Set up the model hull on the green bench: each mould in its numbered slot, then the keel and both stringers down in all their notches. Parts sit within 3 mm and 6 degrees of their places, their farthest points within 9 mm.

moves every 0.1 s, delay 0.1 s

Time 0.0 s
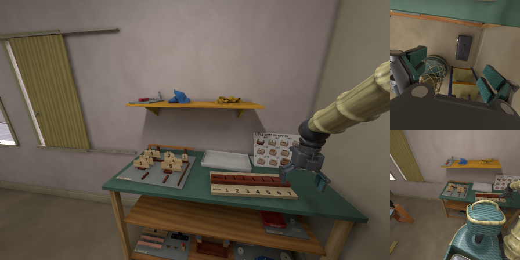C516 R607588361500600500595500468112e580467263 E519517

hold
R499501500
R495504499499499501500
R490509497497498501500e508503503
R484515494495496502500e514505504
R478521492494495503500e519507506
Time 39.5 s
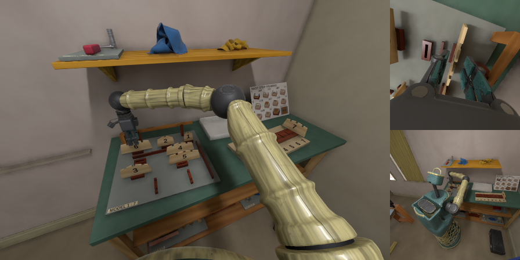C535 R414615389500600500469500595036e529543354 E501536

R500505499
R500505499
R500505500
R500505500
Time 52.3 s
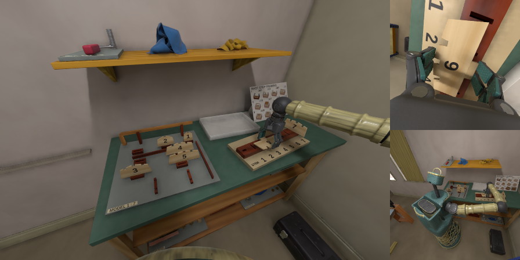C535 R610625399501600497456503590087e668557296 E501536

R498499500
hold
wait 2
R499500500
R499502500
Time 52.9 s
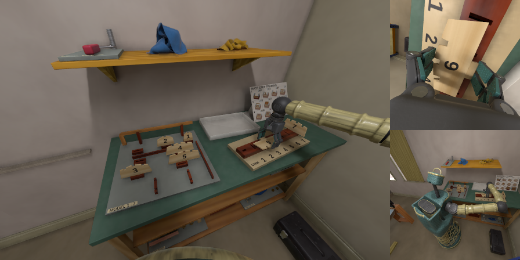C535 R609625399501600497456503590087e668557296 E501536

R500504500
R500504500
R499504500
R499504499
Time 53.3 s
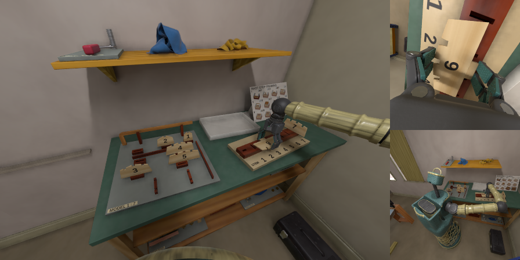C535 R610627400501600497456503590087e668557297 E501536

R499504499
R499504500
R499499500
hold
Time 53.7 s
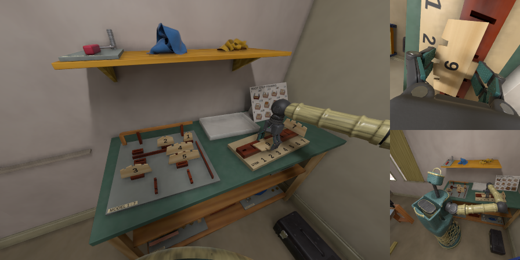C535 R609628400501600499456502590087e668558297 E501536

hold
hold
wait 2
R499500500500500500517
hold
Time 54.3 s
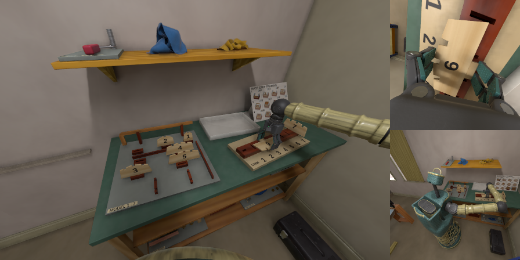C535 R609628399501600497456503590087e668557297 E501536

hold
hold
R500498500
R500489500
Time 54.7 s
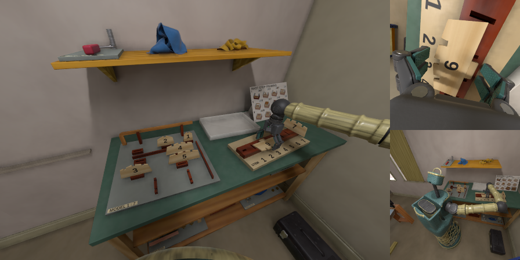C535 R609628399501600497456503590105e668557297 E501536

R499479499501500500500
R500476497505500502500
R502479494509500504500
R504487490513500506500
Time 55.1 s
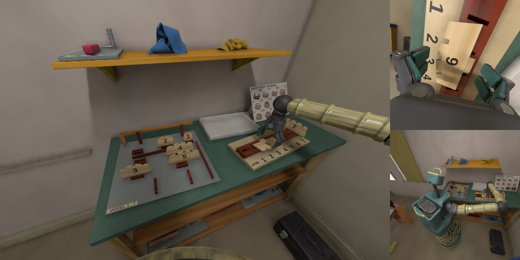C536 R610621399500600501456500590105e669555294 E501536

R505493489516500508500
R505498488517500509500
R504502488517500509500
R504504489517500509500
